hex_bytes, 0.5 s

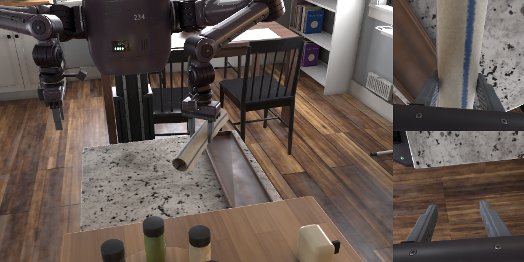R -424 564 1134, 0 100 -1, 22 0 -98, 60. L 9 631 1149, 0 100 0, -92 0 40, 48. Base. Camera 727, 0 47 88, 100 1 0

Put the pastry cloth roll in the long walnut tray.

80680080180080080074E8073BE8E280380239DBA0800800800
